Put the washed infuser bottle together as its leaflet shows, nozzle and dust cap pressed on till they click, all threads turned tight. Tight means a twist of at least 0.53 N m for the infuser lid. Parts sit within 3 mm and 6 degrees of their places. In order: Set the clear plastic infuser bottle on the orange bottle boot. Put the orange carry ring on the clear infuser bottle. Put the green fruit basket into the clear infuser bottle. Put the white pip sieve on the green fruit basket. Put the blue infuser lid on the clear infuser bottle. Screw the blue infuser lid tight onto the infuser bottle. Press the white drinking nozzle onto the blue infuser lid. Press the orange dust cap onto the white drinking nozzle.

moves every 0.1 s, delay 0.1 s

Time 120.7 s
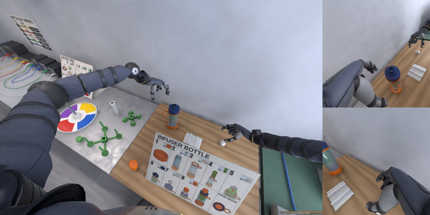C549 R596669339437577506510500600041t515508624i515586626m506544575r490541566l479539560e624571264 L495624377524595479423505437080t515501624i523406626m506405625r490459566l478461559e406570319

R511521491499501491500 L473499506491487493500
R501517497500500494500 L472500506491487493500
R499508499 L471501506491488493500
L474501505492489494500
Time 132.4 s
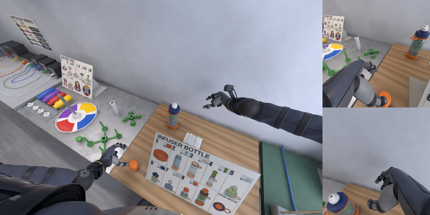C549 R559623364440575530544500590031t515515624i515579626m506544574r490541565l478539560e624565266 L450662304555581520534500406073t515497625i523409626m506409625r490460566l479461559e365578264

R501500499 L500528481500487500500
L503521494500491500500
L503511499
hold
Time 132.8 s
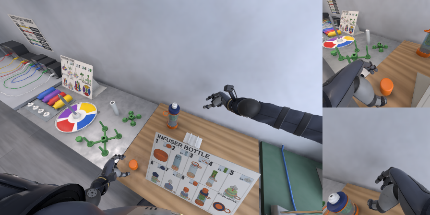C549 R559623363440575530544500590031t515515624i515579626m506544574r490541565l478539560e624565266 L449672297551581529549500413073t515497625i523409626m506409625r490460566l479461559e370592259

hold
hold
L504506503500499500500t500496500i500503500m500505500
R500500500 L508514506
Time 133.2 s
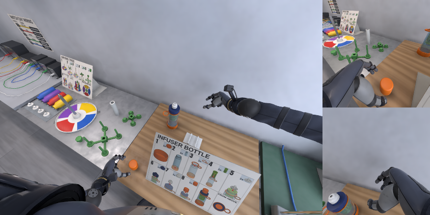C549 R559623363440575529544500590031t515515624i515579626m506544574r490541565l478539560e624565266 L450673297551581529549500413073t515497625i523409626m506409625r490460566l479461559e370593259

L511518507t500496500i500503500m500505500
L512519507t500496500i500503500m500505500
L511517506t500496500i500503500m500505500
L509514505t500496500i500503500m500505500
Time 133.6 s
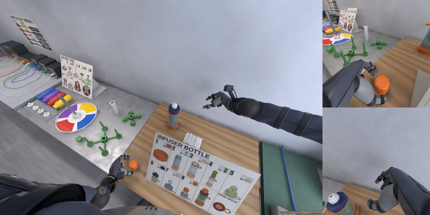C549 R559623363440575529544500590031t515515624i515579626m506544574r490541565l478539560e624565266 L455681300551581530550500414062t515491625i523413626m506416626r490460566l479461559e375601258

L505508503t500496500i500504500m500505500
Lt500496500m500505500
Lt500496500i500504500m500505500
Lt500496500i500504500m500505500
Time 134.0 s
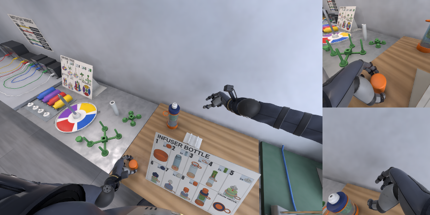C549 R559623363440575529544500590031t515515624i515579626m506544574r490541565l478539560e624565266 L456684302551581530550500414052t515487625i523417626m506422626r490460566l479461559e377605258

Lt500496500i500504500m500505500
Lt500496500i500505500m500506500
Lt500501500i500505500m500501500
Li500506500
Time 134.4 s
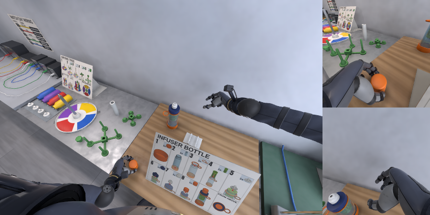C549 R559623363440575529544500590031t515515624i515579626m506544574r490541565l478539560e624565266 L456684302551581530550500414045t515485625i523423626m506426626r490460566l479461559e377605258

Li500506500
Li500506500
Lt500498500i500502500m500502500
Lt501482497i500507498m500508497r500500498l500500499
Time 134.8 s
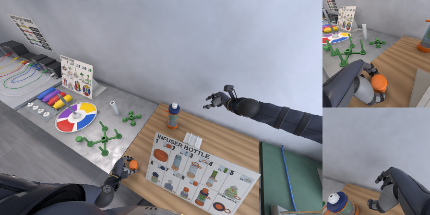C549 R559623363440575529544500590031t515515624i515579626m506544574r490541565l478539560e624565266 L456684302551581530550500414044t515487625i523428626m506426626r490460566l479461559e377605258

Lt502467492i499514496m500515495r500500497l500500497
Lt504458486i498520493m499519492l501500497
Lr500500497
Lt504459486i497522493m499521492r500500497l501499498
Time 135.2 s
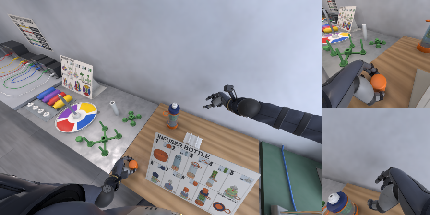C549 R559623363440575529544500590031t515515624i515579626m506544574r490541565l478539560e624565266 L456684301551581530550500413038t515482624i524430625m506429625r490460564l479461556e377605258

Lt504460486l501499498
Lr500500497l500500498
Li498521494l500500498
Lr500500497l500500498
L500494501
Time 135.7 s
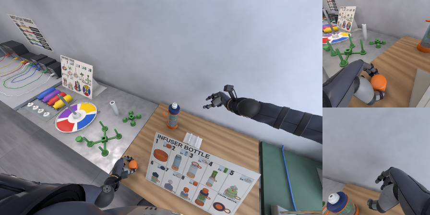C549 R559623363440575529544500590031t515515624i515579626m506544574r490541565l478539560e624565266 L456684302551581530550500414037t515482624i524430625m506430625r490460560l479460553e377605258

L500483504499501500500r500499498l500499498e494490507
L500472511e491484512
L500464522500503500500
L501460530500504500500r499499499l500499499
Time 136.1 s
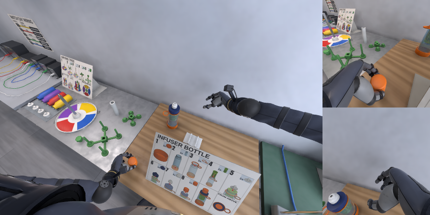C549 R559622364440575529544500590031t515515624i515579626m506544574r490541565l478539560e624565266 L456675305551581528549500413037t515482624i524430625m506430625r491459557l479459551e375600261

L501459533500504500500
L501459534500504500500
L502460534500504500500m500519493r500498499
L504460534501505500500
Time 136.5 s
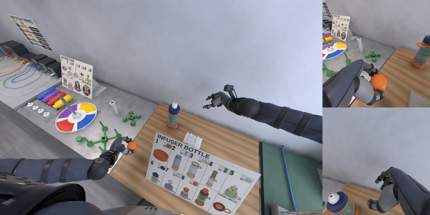C549 R559623363440575529544500590031t515515624i515579626m506544574r490541565l478539560e624565266 L457657320553581525544500410037t515482624i524431625m506430625r490458556l478458551e370590267

L507461535501505500500
L512464536500504500500e503491519
L517467537500504500500e508498522
L523470537500504500500e513506525
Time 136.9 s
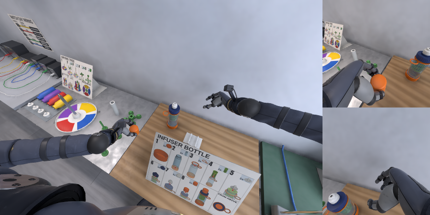C549 R559622364440575530544500590031t515515624i515579626m506544574r490541565l478539560e624565266 L461640335554581522537500407037t515482624i524430625m507429625r490457556l478458550e370583275

L528474536500504500500
L532478535500505500500
L535481534500505500500
L538484533501504500500
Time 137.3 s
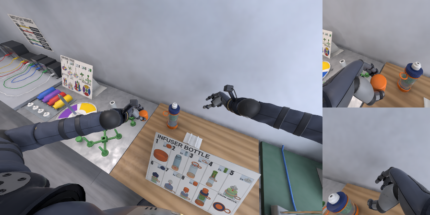C549 R559623363440575530544500590031t515515624i515579626m506544574r490541565l478539560e624565266 L474629351556581517530500405037t515482624i524430625m507429625r490457556l478458550e378588287

L540486532501504500500
L542488529500504499500e538508533
L544492526500504500500e540505531
L546496522501504500500e542507527
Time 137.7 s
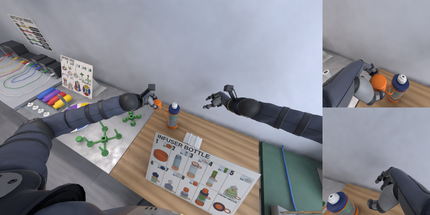C549 R559623363440575530544500590031t515515624i515579626m506544574r490541565l478539560e624565266 L492624365557581514524499403037t515482624i524430625m507429625r490457556l478458550e394593302

L547500517501504500500e543507523
L543503512500503500500
L534503509500502500500t505459485i497521493
L521503505
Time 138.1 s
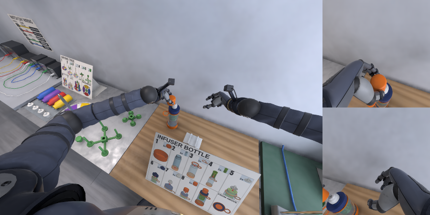C549 R559623363440575529544500590031t515515624i515579626m506544574r490541565l478539560e624565266 L512624371557581510518500402037t515482624i524430625m507429625r490457556l478458550e412596312

L508501501501501499500
hold
hold
L500500500
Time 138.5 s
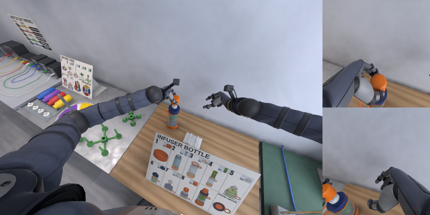C549 R559623363440575529544500590031t515515624i515579626m506544574r490541565l478539560e624565266 L516624372558581510517500401037t516482624i524430625m507429625r490457556l478458550e417597313

L501503501499499501500
L500507501
L499510500499500501500
L499513500
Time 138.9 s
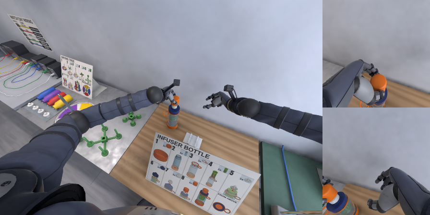C549 R559623363440575529544500590031t515515624i515579626m506544574r490541565l478539560e624565266 L515627373557582510518499402037t516482624i524430625m507429625r490457556l478458550e417598313

L500513500
L500513500
L500510500
hold
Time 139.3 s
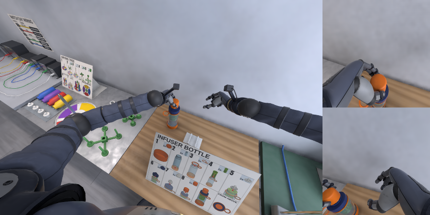C549 R559623363440575529544500590031t515515624i515579626m506544574r490541565l478539560e624565266 L516632373557582509518499402038t516483624i524430625m507429625r490457556l478458550e418600312

L500501499
hold
hold
hold
L500500500500500501500
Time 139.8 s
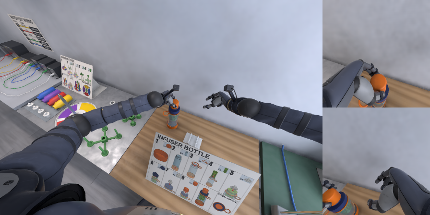C549 R559623363440575529544500590031t515515624i515579626m506544574r490541565l478539560e624565266 L516633373557582509518499402039t516483624i524430625m507429625r490457556l478458550e418600312

hold
L500500500500500501500
hold
L500500500500500501500
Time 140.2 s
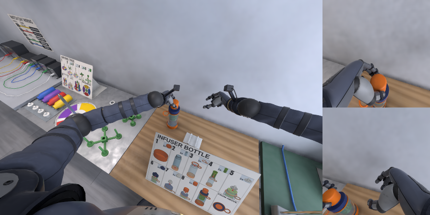C549 R559623363440575529544500590031t515515624i515579626m506544574r490541565l478539560e624565266 L515633373555583509518499402039t516483624i524430625m507429625r490457556l478458550e418600312

L500502500e501497502
L501505500
L500508500
L500509499
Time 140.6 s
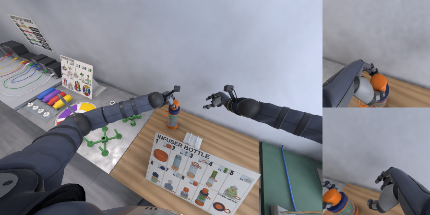C549 R559623363440575529544500590031t515515624i515579626m506544574r490541565l478539560e624565266 L516635373555583509518499402039t516483624i524430625m507429625r490457556l478458550e419600312

L500509500
L499512500
hold
hold
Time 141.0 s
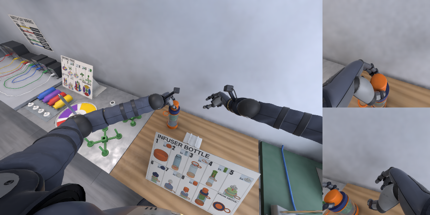C549 R559623364440575530544500590031t515515624i515579626m506544574r490541565l478539560e624565267 L516637374556583510517500402039t518483624i524430625m507429625r490457556l478458550e419601312

L500507500
L500504499
L500503499
hold
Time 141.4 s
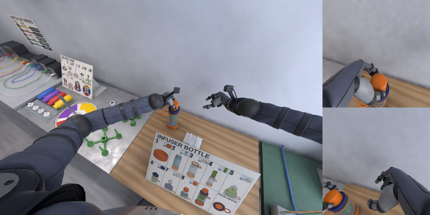C549 R559623364440575530544500590031t515515624i515579626m506544574r490541565l478539560e624565266 L516636373555583510517500402039t518483624i524430625m507429625r490457556l478458550e419601312

hold
L500500500500500500500
hold
hold
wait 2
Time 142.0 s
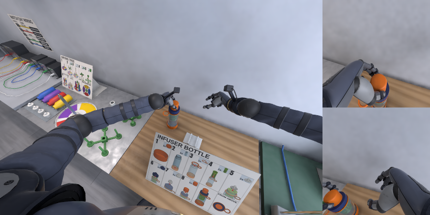C549 R559623363440575529544500590031t515515624i515579626m506544574r490541565l478539560e624565266 L516636373555583510517500402039t517483624i524430625m507429625r490457556l478458550e419601311

L500502499499499500500t501471493i498514496m499513496
L500504499499498501500t500493499i499503499m500503499
L500504500499499501500t500501500i500499500m500499500
L499502500499501500500t500502500i500498500m500498500
L494495499t500503500i500497500m500497500
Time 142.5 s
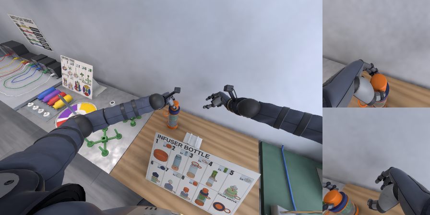C549 R559623364440575530544500590031t515515624i515579626m506544574r490541565l478539560e624565266 L516636373555583510519500402042t517485624i524428625m507428625r490457556l478458550e420601312

L488486499t500504500i500495500m500495500r500501501l500500501
L480476499501499500500t499507500i500490500m500490500r500502503l500502504
L472472500501497499500t498504500m499492500r500504505l501503504
L465476504501492497500t498501500i499495500r500502506l500501504e473488494
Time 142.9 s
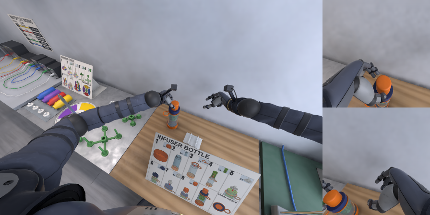C549 R559623363440575529544500590031t515515624i515579626m506544574r490541565l478539560e624565266 L510631372555583510519499402053t517490624i524422625m507421625r490458557l478459552e414599311

L460483507501488496500l500500502
L459488509502486496500l500500502
L459493509502485495500t500499500r500500502
L460497509502486495500r500500502l500500502
